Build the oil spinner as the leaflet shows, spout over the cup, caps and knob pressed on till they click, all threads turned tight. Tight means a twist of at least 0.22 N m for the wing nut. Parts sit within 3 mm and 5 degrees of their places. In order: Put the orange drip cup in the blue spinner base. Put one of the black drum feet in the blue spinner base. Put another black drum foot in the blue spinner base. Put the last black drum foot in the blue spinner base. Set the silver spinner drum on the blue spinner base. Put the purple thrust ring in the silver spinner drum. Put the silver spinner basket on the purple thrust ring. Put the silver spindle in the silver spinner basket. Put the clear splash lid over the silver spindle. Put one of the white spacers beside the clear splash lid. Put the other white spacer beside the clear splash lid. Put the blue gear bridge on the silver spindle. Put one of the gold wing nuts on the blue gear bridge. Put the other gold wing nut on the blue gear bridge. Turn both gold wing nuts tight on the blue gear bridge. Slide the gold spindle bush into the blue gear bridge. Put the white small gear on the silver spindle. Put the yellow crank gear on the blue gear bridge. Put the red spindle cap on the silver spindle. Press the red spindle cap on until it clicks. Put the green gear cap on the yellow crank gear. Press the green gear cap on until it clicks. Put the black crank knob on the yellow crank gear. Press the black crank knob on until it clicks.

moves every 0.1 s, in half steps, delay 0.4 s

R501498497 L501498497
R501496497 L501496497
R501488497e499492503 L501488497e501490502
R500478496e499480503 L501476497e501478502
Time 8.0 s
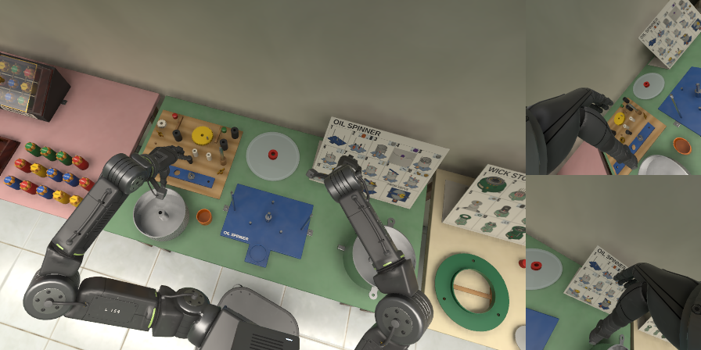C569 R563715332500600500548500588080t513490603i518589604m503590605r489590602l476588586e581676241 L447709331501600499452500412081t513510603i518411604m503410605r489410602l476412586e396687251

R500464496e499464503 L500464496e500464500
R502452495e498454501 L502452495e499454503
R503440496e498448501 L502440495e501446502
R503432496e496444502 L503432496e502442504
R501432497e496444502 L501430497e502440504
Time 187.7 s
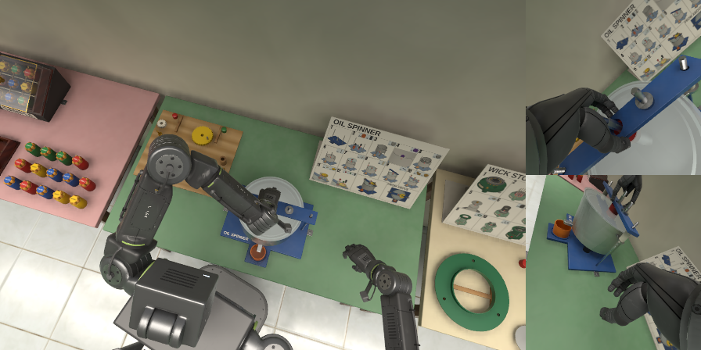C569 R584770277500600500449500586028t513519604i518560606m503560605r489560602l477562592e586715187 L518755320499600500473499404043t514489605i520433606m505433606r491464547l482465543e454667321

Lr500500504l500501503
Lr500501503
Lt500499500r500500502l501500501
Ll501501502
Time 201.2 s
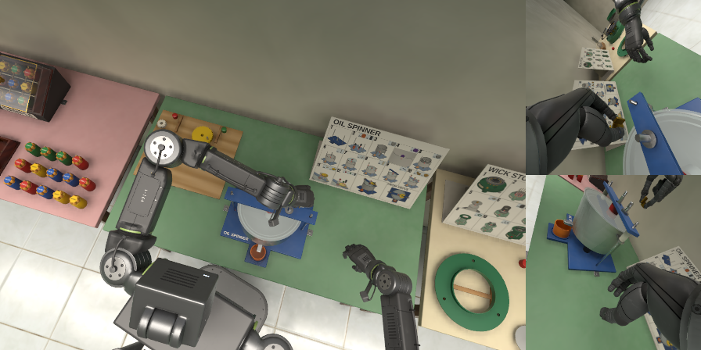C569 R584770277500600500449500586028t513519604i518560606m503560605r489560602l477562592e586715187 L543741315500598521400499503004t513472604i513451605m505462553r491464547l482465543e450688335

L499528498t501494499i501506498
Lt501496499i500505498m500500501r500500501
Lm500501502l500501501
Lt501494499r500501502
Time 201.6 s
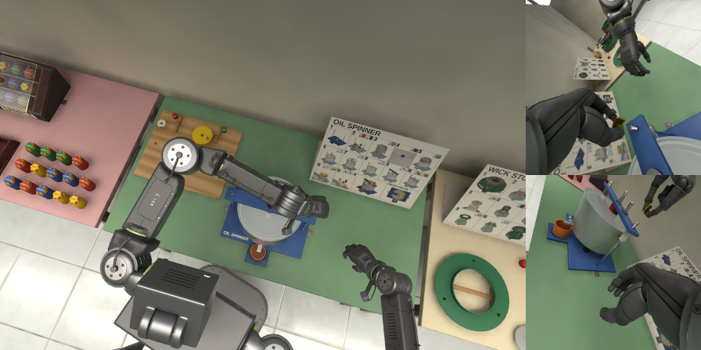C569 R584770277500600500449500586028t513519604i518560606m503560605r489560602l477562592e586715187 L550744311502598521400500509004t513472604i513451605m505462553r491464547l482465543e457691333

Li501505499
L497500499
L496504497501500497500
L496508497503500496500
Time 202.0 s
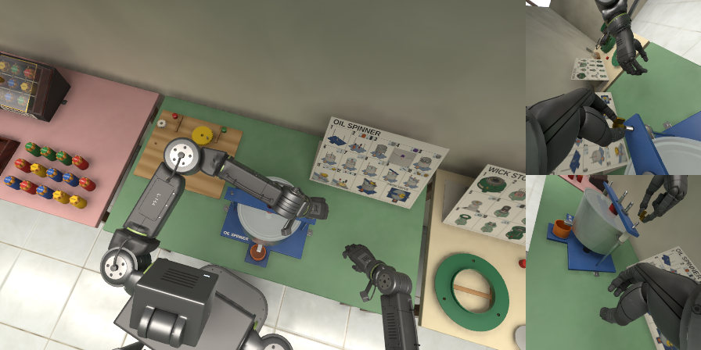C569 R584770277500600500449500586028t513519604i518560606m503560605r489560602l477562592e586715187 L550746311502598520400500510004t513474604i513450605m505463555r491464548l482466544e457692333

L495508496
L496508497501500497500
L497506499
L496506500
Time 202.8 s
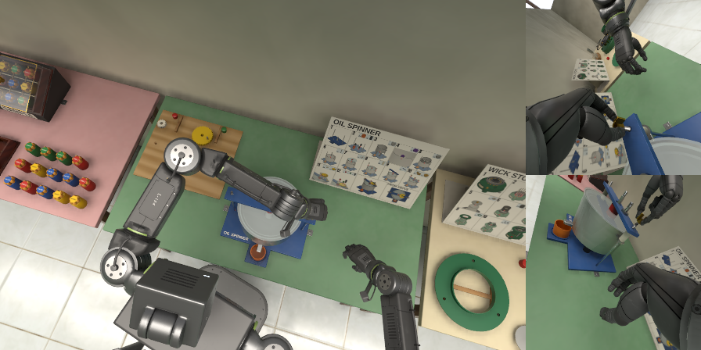C569 R584770277500600500449500586028t513519604i518560606m503560605r489560602l477562592e586715187 L550748311504598521401502510004t514473605i513450606m505463555r491465549l481466544e457693334

L497514499
L497514499
L497514499
L496510497
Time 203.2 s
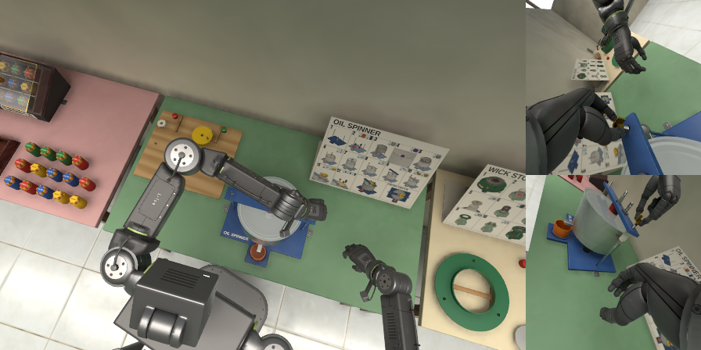C569 R584770277500600500449500586028t513519604i518560606m503560605r489560602l477562592e586715187 L550749311504598521401502510004t514473605i513450606m505463555r491465549l481466544e457694334

hold
hold
L497500499
hold
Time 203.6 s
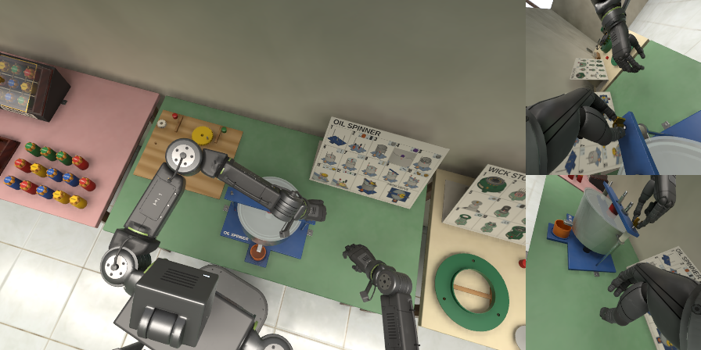C569 R584770277500600500449500586028t513519604i518560606m503560605r489560602l477562592e586715187 L550752311504598521400502510004t514473605i513450606m505463555r491465549l481466544e457695334

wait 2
L497498499t499495498i500505498m500500501l501500501
Lt500498499i500502499
L497496499t500501500i500499500m500500499l500500499
L497492499i500499500m500500499l500500499
L497474499t500502500i500498500e500482496
L496456500t500502500i500497500
L489446504500502500500t500505500i500495500m500500501l500500501
L474446512498504501500t500505500i500493500m500500502r500501502l500500502
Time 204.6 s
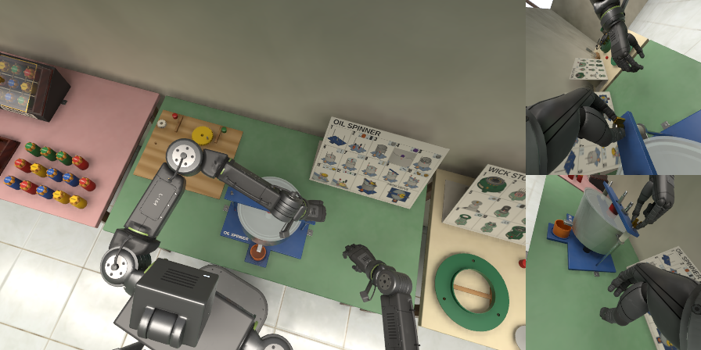C569 R584770278500600500449500586028t513519604i518560606m503560605r489560602l477562592e586715187 L550752311504598521401502510006t513475605i513449605m506463555r491465549l482466544e457695334

L451450527496508502500m500502504r500502503l500501503
L431454540496510502500t499501500i499497500m500500505
L427462542496510502500m500500505r500501503
L435470536496508502500l501500501
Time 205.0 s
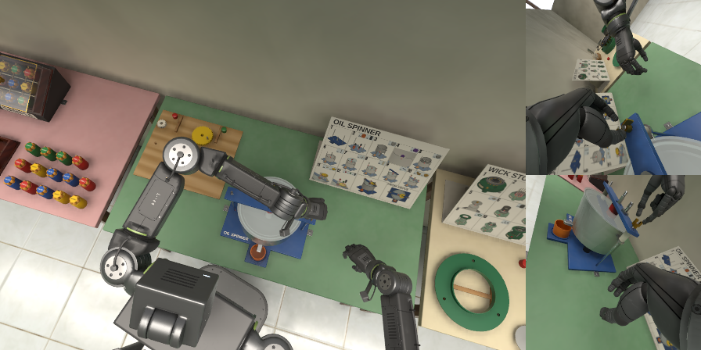C569 R584770277500600500449500586028t513519604i518560606m503560605r489560602l477562592e586715187 L549745311504598521401502511012t513479605i513444605m506463555r491465550l481466545e455691334

L457482521l501500501e456494511
L476490511m500500501r500500501l501500501
Lr500499501l500500501
Ll500500501
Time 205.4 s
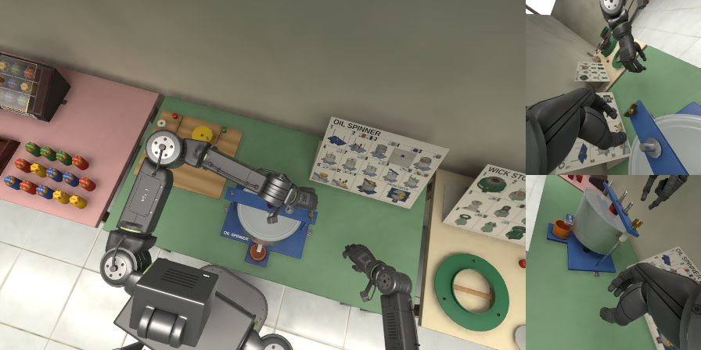C569 R584770278500600500449500586028t513519604i518560606m503560605r489560602l477562592e586715187 L539738318505598519401502516015t513480605i512441605m506464561r491467553l481467547e443690338

Lr500499501l500500501
Ll500500501
B499503496
Ll501500501 B495512482
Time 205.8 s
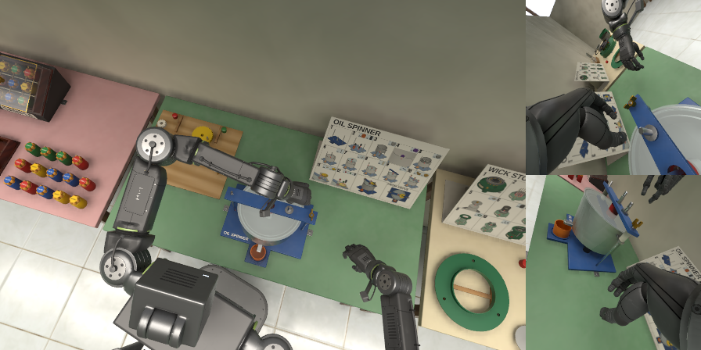C569 R584770277500600500449500586028t513519604i518560606m503560605r489560602l477562592e586715187 L537737319504598518401501517015t513480605i512441605m506464562r491467554l482467548e441689338

B491525464
B488537448
B486544439
B485546437
B486542442
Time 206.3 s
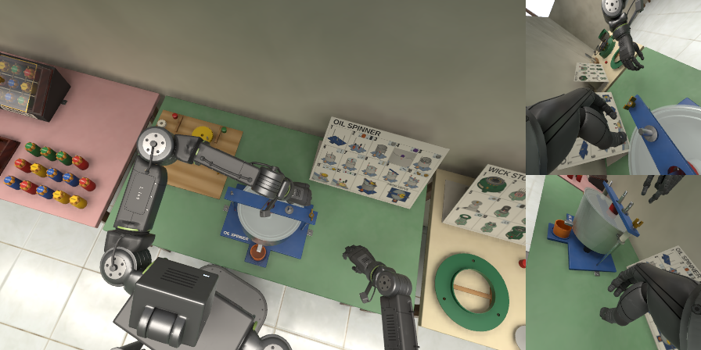C569 R583771274499600500452500587028t513519604i518560606m503560605r489560602l477562592e578715181 L537738317504598518402500520015t513480605i512441605m506464562r491466555l482467550e441689340

B489533454
B493521470
hold
hold
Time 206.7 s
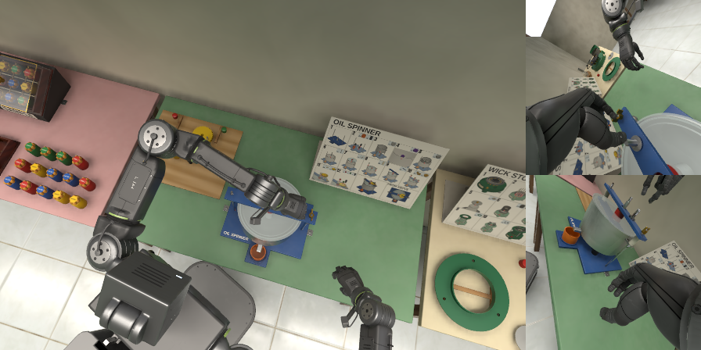C569 R569769256500600500467500595028t513519604i518560606m503560605r489560602l477562592e550715166 L531737307508598517407501537015t513480605i512441605m506464562r491466555l482467550e442689346

hold
hold
hold
hold
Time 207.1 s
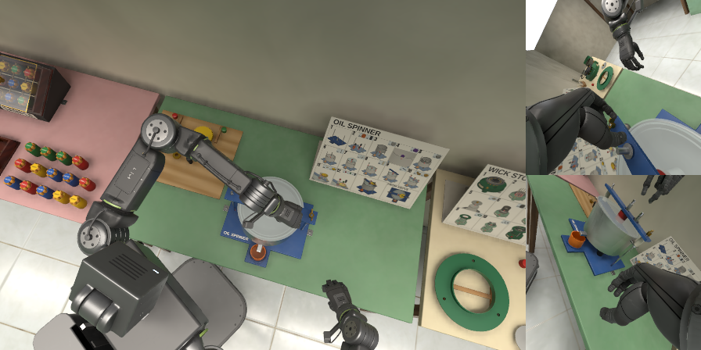C569 R564770250500600500475500597028t513519604i518560606m503560605r489560602l477562592e541715162 L530737303509598516410501543015t513480605i512441605m506464562r491466555l482467550e444689348

hold
hold
hold
hold
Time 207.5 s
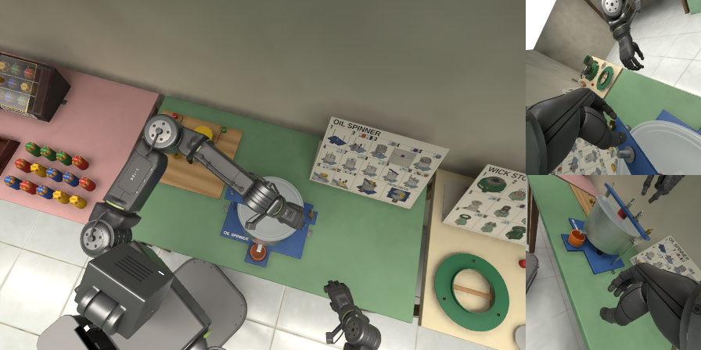C569 R564770250500600500474500597028t513519604i518560606m503560605r489560602l477562592e541715162 L530737303509598516410501543015t513480605i512441605m506464562r491466555l482467550e444689348

hold
hold
hold
L483498514500502500500t500501500
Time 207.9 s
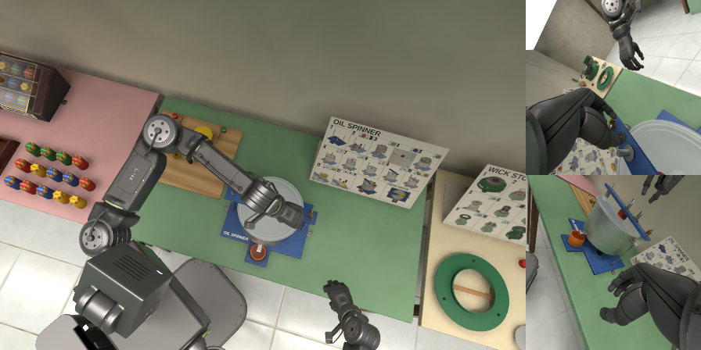C569 R565770250500600500474500597028t513519604i518560606m503560605r489560602l477562592e541715162 L531737303509598516410501543015t513480605i512441605m506464562r491466555l482467550e444689348

L467496532498504501500t500503500i500497500
L443496559496508502500
L423496581495510503500i500498500
L408500594496512505500e395530546
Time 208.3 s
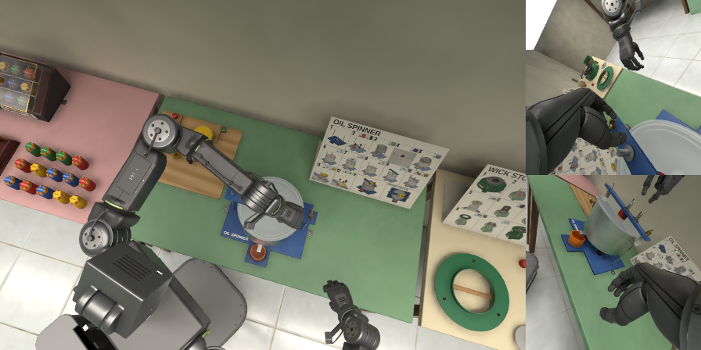C569 R564770250500600500474500597028t513519604i518560606m503560605r489560602l477562592e541715162 L530737303509598516410501543015t513480605i512441605m506464562r491466555l482467550e444689348

L403506601496514505500e386534542
L401516602496516505500e384536534
L403526601496516505500
L403540599494516506500
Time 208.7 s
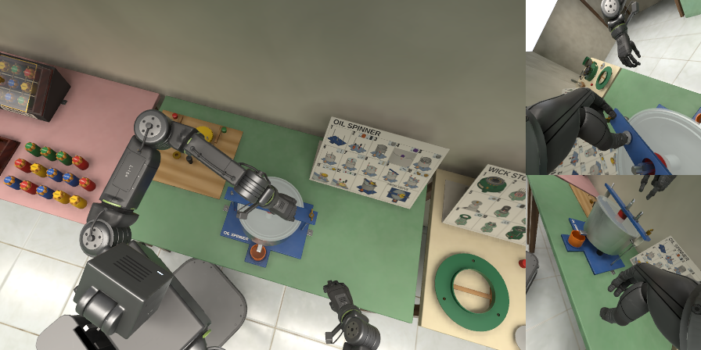C569 R564770250500600500474500597028t513519604i518560606m503560605r489560602l477562592e541715162 L524737310509599515411501546019t512482605i512438605m506464562r491466555l482467550e435691353

L407552597495516507500
L411566592495516507500
L416576587495516507500
L421588580496514505500
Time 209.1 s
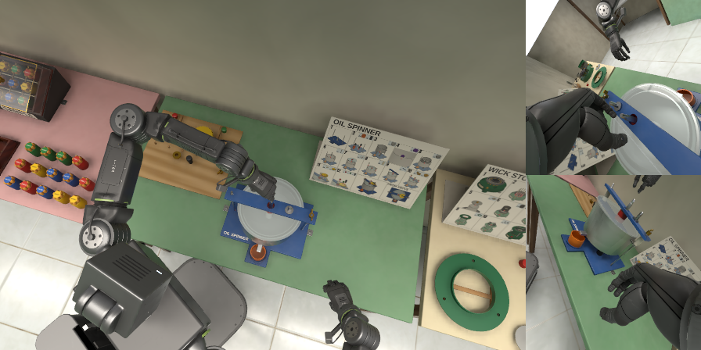C569 R564770250500600500474500597028t513519604i518560606m503560605r489560602l477562592e541715162 L509739326508599512415501553019t512483605i512438605m506464562r491466555l482467550e417697359

L427596574496514505500e443544495
L431604570496514505500e459540495
L436608567496514505500
L437610564496514505500
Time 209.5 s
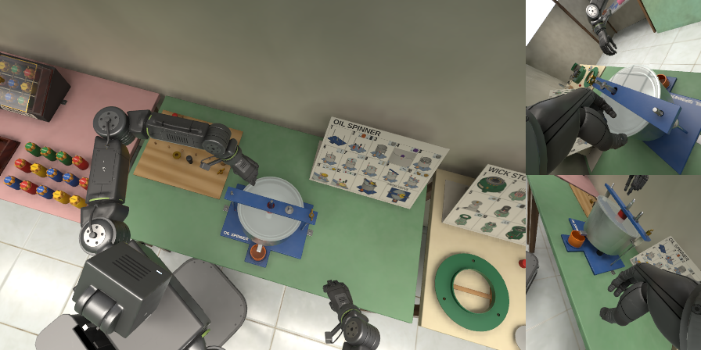C569 R564770250500600500474500597028t513519604i518560606m503560605r489560602l477562592e541715162 L495748341506600508420500560019t512483605i512438605m506464562r491466555l482467550e402706361

L439610563496514505500
L439610563496514505500
L439610563496514505500
L444606556496514505500
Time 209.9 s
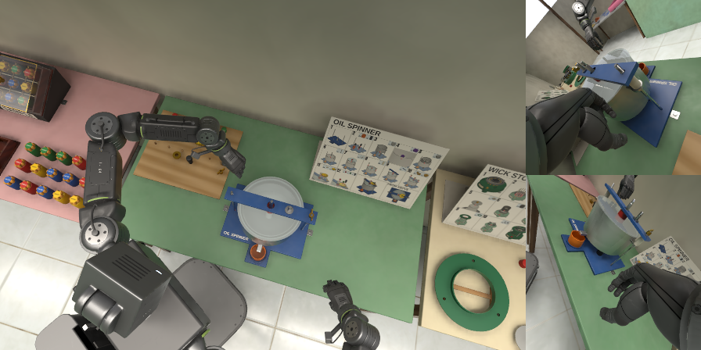C569 R564770250500600500474500597028t513519604i518560606m503560605r489560602l477562592e541715162 L483767354504600504426500567019t512483605i512438605m506464562r491466555l482467550e393715360

L453600547497512504500e518536499
L468586529499510503500
L484568516
L493544504501504502500
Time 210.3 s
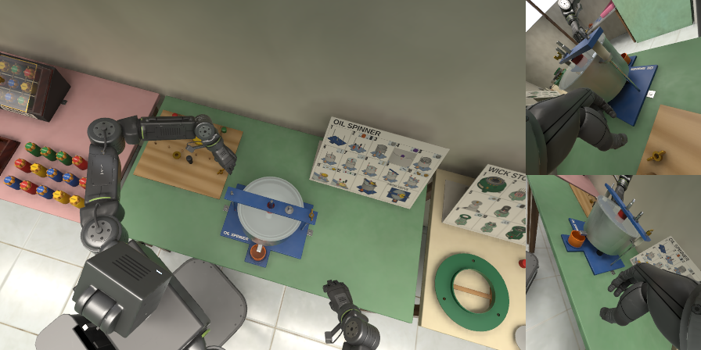C569 R564770250500600500474500597028t513519604i518560606m503560605r489560602l477562592e541715162 L474784364502600501431501573019t512483605i512438605m506464562r491466555l482467550e392722359

L497522499
hold
hold
hold
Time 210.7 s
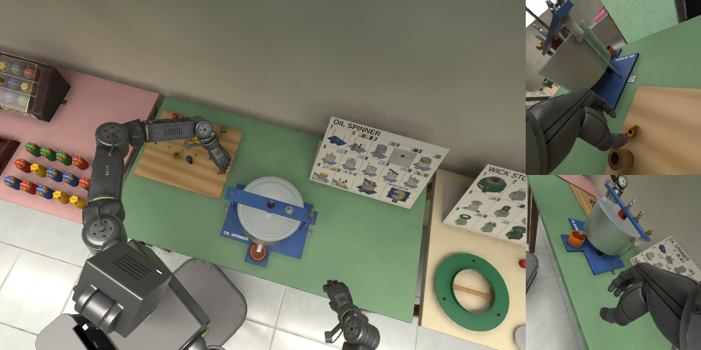C569 R564770250500600500474500597028t513519604i518560606m503560605r489560602l477562592e541715162 L469798369500600500435501576019t512483605i512438605m506464562r491466555l482467550e395727359

hold
hold
L500498500
hold
hold
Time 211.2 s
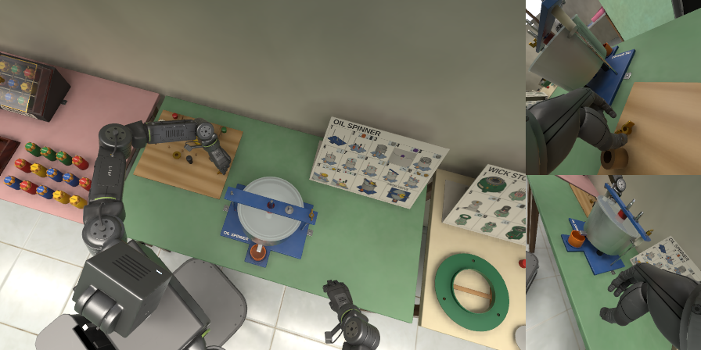C569 R564770250500600500474500597028t513519604i518560606m503560605r489560602l477562592e541715162 L469800369500600500436500576019t512483605i512438605m506464562r491466555l482467550e395727359

hold
L500518500500496500500t500494500i500506500
L500536500500494500500
L499544498t500494500i500506500
L499538498t500495500i500506500
L497524499t500496500i500506500
Lt500495500i501506500
Lt500495500i501506500
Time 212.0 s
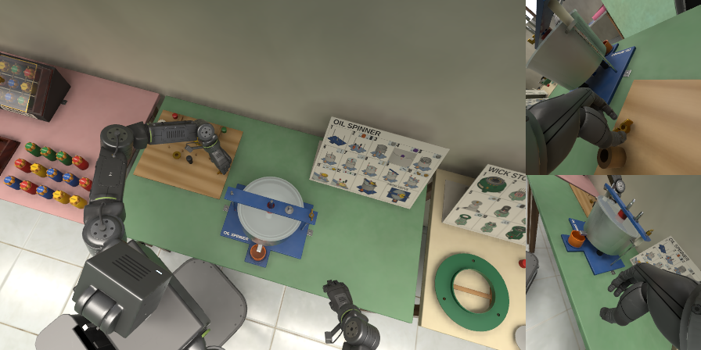C569 R564770250500600500474500597028t513519604i518560606m503560605r489560602l477562592e541715162 L469803370500600500434500575012t512478605i513443606m506464562r491466555l482467550e396728359

Lt501496499i501505499
Lt501492497i501509497m500500499r500500498l500500499
Lt502487495i502513494m500500497l500500498
L499488498i502512495r500500497
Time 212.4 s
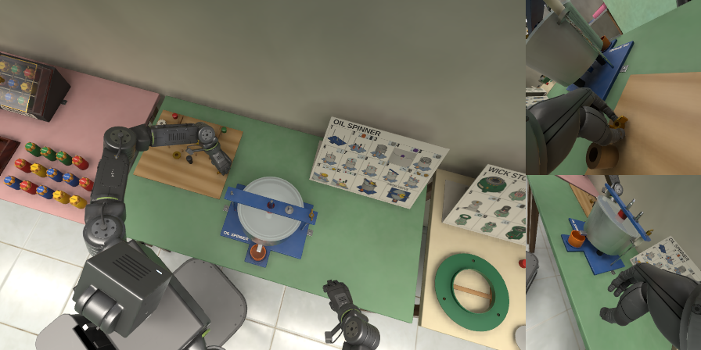C569 R564770250500600500474500597028t513519604i518560606m503560605r489560602l477562592e541715162 L469807370500600500434500575005t512474605i513448606m506464562r491466555l482467550e397731359

L499468498t501485496i502513496m500500497l501500498
L499434498t501490498i502509498m500500497r500500498l501500498
L499402498500498500500t500494499i501506499r500500498e478452505
L500378496i501507498m500500497r500500498l500500498
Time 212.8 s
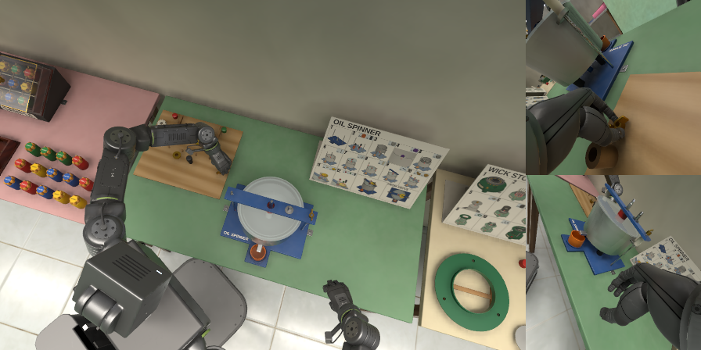C569 R564770250500600500474500597028t513519604i518560606m503560605r489560602l477562592e541715162 L469807370500600500434500575003t513473604i513451605m506464560r491466553l482467548e397731359

L501364493t501493498r500499498
L506360481500498500500t501492498i501509497m500499498l500499499
L512364464500498500500t501490497i502510496r500499498l500499499
L520374441500496500500t501489496i502511496m500499498l500499499
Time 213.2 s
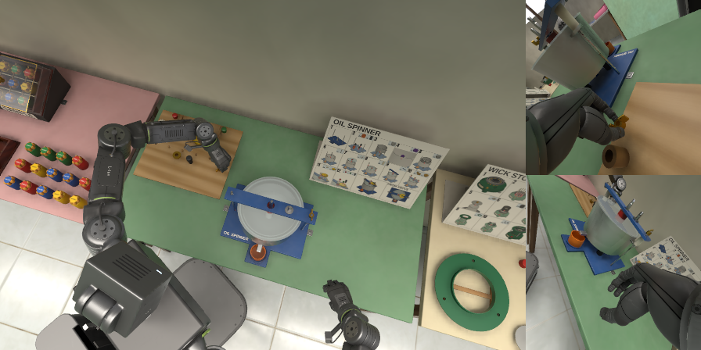C569 R564770250500600500474500597028t513519604i518560606m503560605r489560602l477562592e541715162 L469794370500600500433500574004t513473605i513449606m506464557r492466551l483467546e393725359

L528384423t501487496i502512496r500499498l500499498e494460501
L534396408t501486495i502513495e503464501
L538404399497498499500t501487496e515462503
L540408394497498499500m500500499r500499499
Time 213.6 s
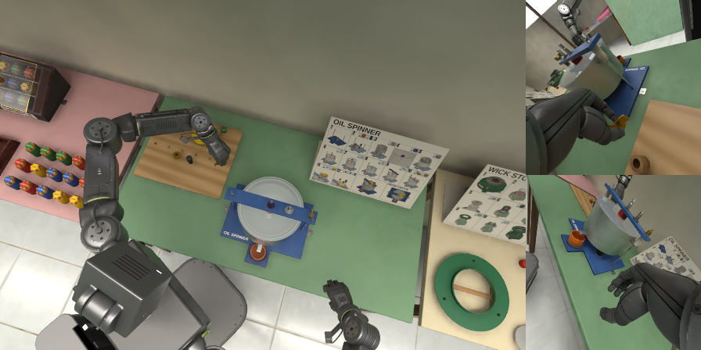C569 R564770250500600500474500597028t513519604i518560606m503560605r489560602l477562592e541715162 L471773365500600500432500573004t513473605i513450605m506462554r492465549l482466544e389717359

L542410393
L539414396499498498500
L536418403499498498500
L530438417
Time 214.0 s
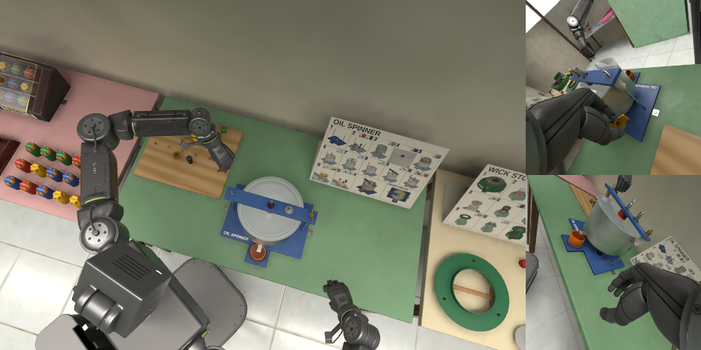C569 R564770250500600500474500597028t513519604i518560606m503560605r489560602l477562592e541715162 L477757350500600500431500573003t513472604i513450605m506462553r492464548l482465543e390711360

L521464438
L512494459
L505522479500498500500t501491497i501509497
L500532491t501494498i501505498m500500501
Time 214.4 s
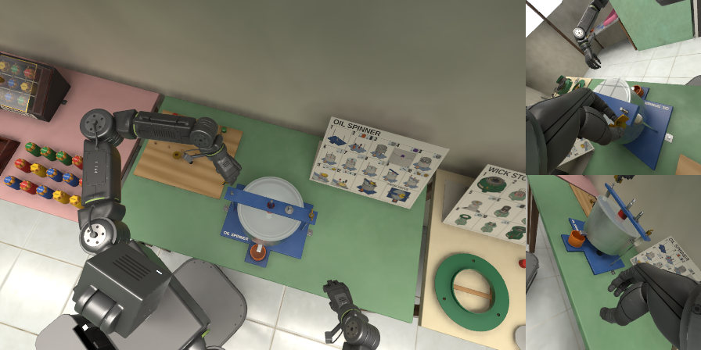C569 R564770250500600500474500597028t513519604i518560606m503560605r489560602l477562592e541715162 L483744334500600500430500572003t513472604i513451605m506462553r492464547l482465543e395706360

Lm500500502r500501501l500500501
L497512499
Lm500501502r500501502l500501502
hold
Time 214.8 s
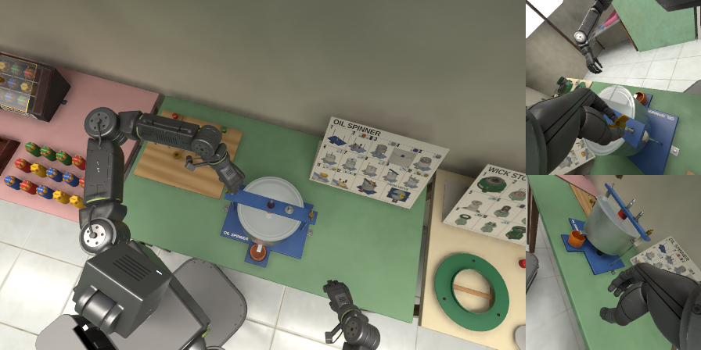C569 R564770250500600500474500597028t513519604i518560606m503560605r489560602l477562592e541715162 L485744329500600500430500571004t513472604i513450605m506462553r492464547l482465543e398705361

hold
L498500501499500498500
L499502503498500496500
L500506504496500493500
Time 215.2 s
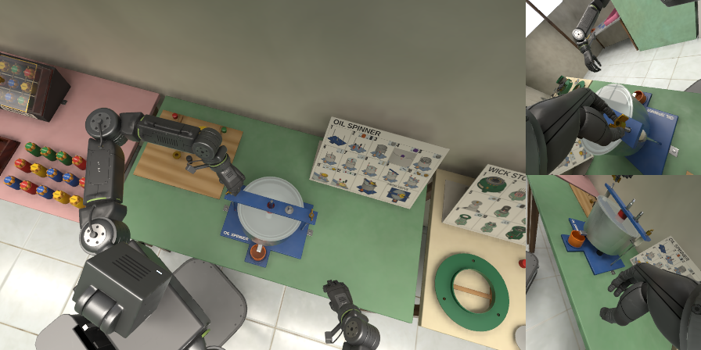C569 R564770250500600500474500597028t513519604i518560606m503560605r489560602l477562592e541715162 L485746329500600500430500571004t513472604i513449605m506463555r492465549l482466545e398707361

L502508504
Le496500500
L498506501
L497504499
L497506499
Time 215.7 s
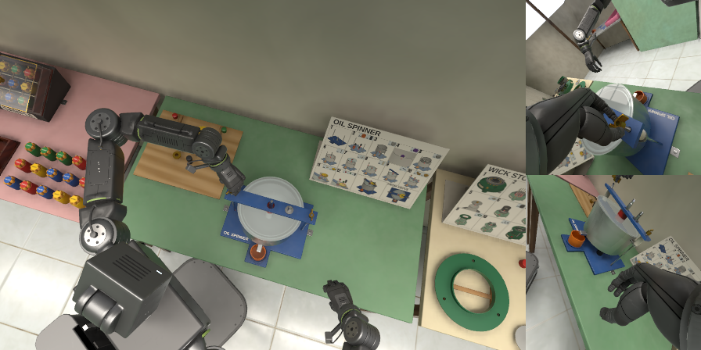C569 R564770250500600500474500597028t513519604i518560606m503560605r489560602l477562592e541715162 L485747330502600499430502571004t513472604i513449605m506463555r492465549l482466545e397707361

L497506499
L497508499
L497510499
L497514499
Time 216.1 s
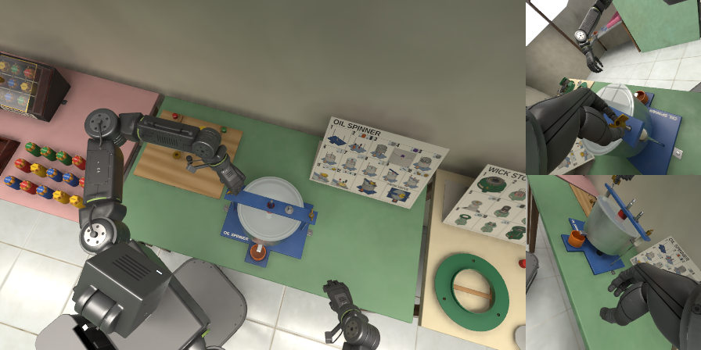C569 R564770250500600500474500597028t513519604i518560606m503560605r489560602l477562592e541715162 L486748330503600498430503571004t513472604i513449605m506463555r492465549l482466545e397707361

L497514499
L497514499
hold
hold
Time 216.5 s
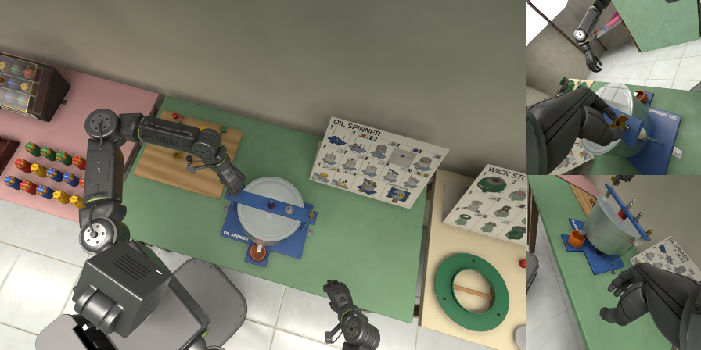C569 R564770250500600500474500597028t513519604i518560606m503560605r489560602l477562592e541715162 L486749330503600498430503571004t513472604i513449605m506463555r492465549l482466545e397708361

hold
hold
hold
Rt500497501i499504501m500496499
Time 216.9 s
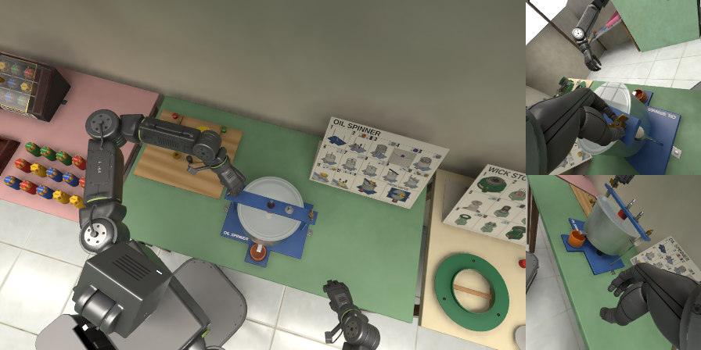C569 R564770250500600500474500597028t513519604i518560606m503560605r489560602l477562592e541715162 L486752330503600498430503571004t513472604i513449605m506463555r492465549l482466545e396709361

Rt500488502i498514501m501486489r501489494l501495499
Rt500478501i496523500m501477472r502478480l504480491
Rt500475498i496524497m502481465r502475464l505472476
Rt500481497m501491473r502485461l504476465
Rr501495476l501490469
Rm500499495l500499484
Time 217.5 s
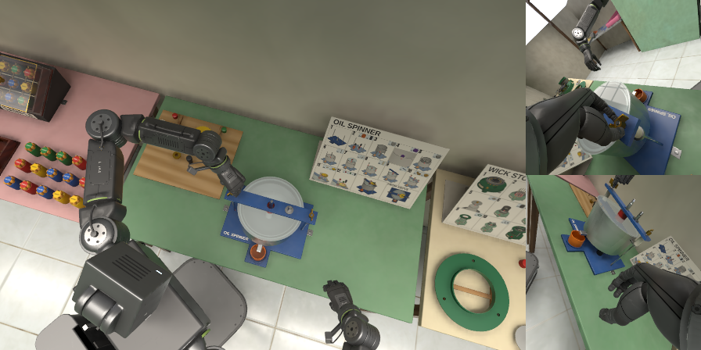C569 R564770250500600500474500597035t512512606i517569607m504550599r490553599l478559591e541715162 L486752330503600498430503571004t513472604i513449605m506463555r492465549l482466545e396709361

Rm500500496r500500498l500501495
R496496502t500502501i499497501r500501497l500501497 Lt501496499i500505499
R492488518t500508501i499491501m500501497 Lt500499500i500502500
R484476538t500511501i499488501 Lt500501500i500499500
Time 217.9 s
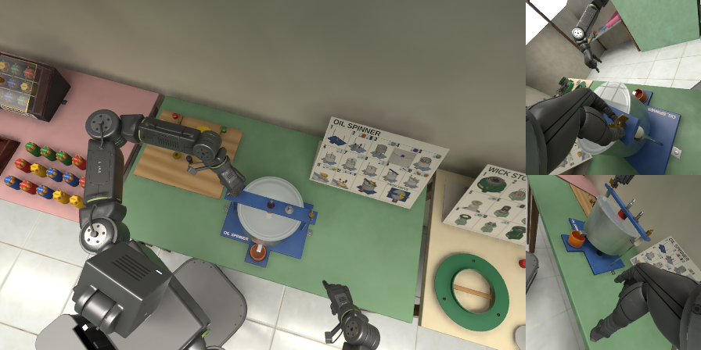C569 R564770250500600500474500597059t512490603i513587605m505536567r492533559l482532555e541715162 L486752330503600498430503571004t513472604i513449605m506463555r492465549l482466545e396709361

R477460570t500512501i500489500 L497496499t500501500
R468446595i500491499 L497492499t500502500i500498500
R463434611i500490499 L497480499t500502500i500497500
R459430621t500503498i500496500 L497468499t500505500i500494500m500500501r500500501l500500501
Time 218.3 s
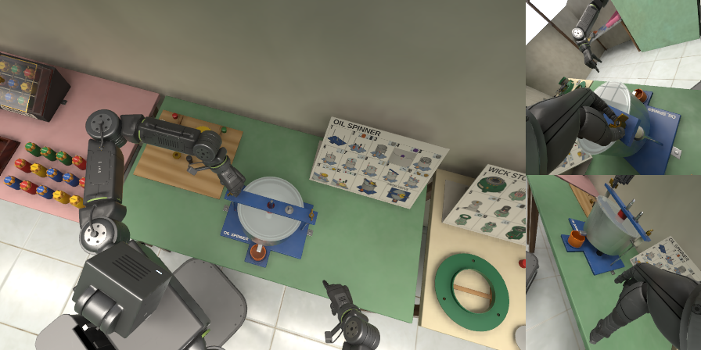C569 R564769251500600500474500597053t512493604i512581606m505537563r492534556l482533551e542715163 L486752330503600498430503571005t513473605i513449606m506463555r492465549l482466545e396709361

R458426623t500507499i500495500 L497464499499494498500t500510500i500489500m500499503r500500502
R456426624t500509499e544484613 L497470499499484498500t500510500m500500505l500500501
R456426624t501504500i501492499l501500499e535476622 L499476498500472500500m499500505l500500501
R457428622t501519497i502478495m500500498r500500498l501500498e528468622 L499478498500462500500r500500502l500500501
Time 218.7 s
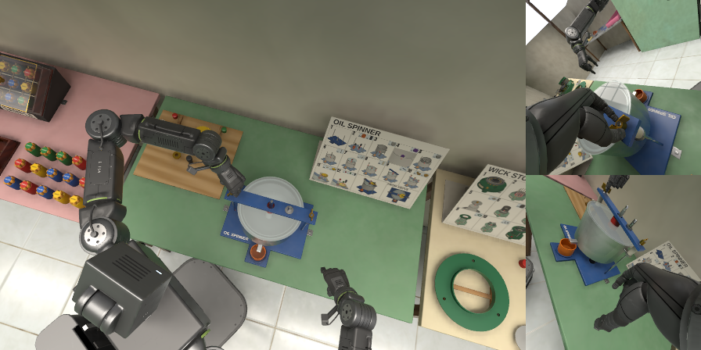C569 R560761266500600500474500597036t512504605i512568605m505537562r492534556l482533550e549715175 L486750330503600499430503571008t513476605i513446606m506463555r492465549l482466545e396708361

R458430619t500503500i500501500m500500501r500500499l501500500e520468619 L499478498500456500500m500500502l500500501
R462436610m500500501r500500501 L497478499499452498500l500500501
R468454588r500500501 L496478497499450498500m500500501r500501503l501501503
R476478564 L498478496499450498500e487476493
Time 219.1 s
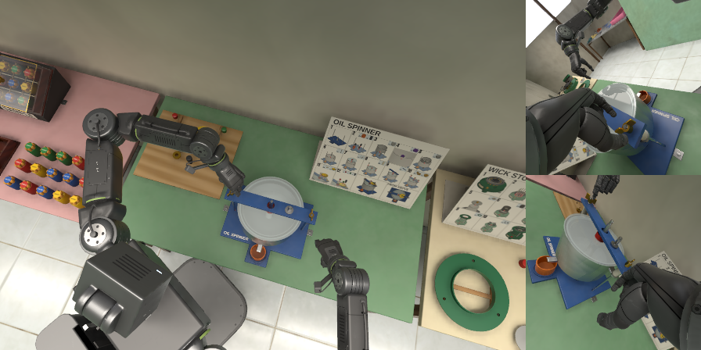C569 R554750286500600500474500597025t513511604i513562605m505537562r492534556l482533550e556712193 L486746330503600499423503564023t513485605i513436606m505463561r492465551l481466546e395706360

R485508535 L498478496500450500500
R493528515 L501478497498450501500
R497530504 L501478497498450501500
L501480497498450501500
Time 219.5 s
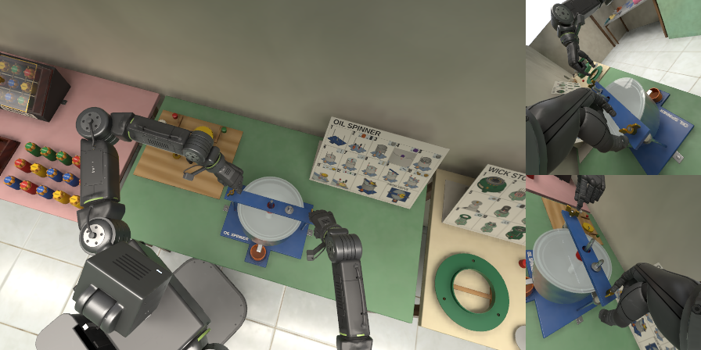C569 R549741302500600499474500597022t513515604i513564605m505537562r492534556l483533550e557708206 L485743330504600499411504545024t513486605i513436606m505463562r492465553l482466548e392704360

L499482498500450500500
L496484497500450500500
L495486496500450500500
L495488496499450498500
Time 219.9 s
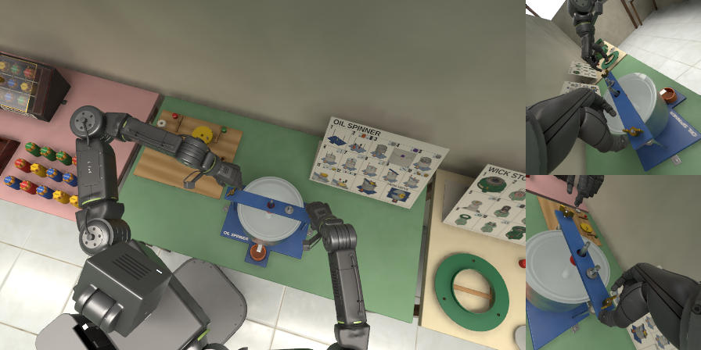C569 R547744306500600500474500597024t513514604i513565605m505537563r492534556l483533550e557710211 L486739330503600500401503516024t513486605i513436606m505463562r492466555l482467550e391700359

L495492496499450498500e520476498
L495496496500450500500
L494498494500450500500
L493500495500450500500e532470496
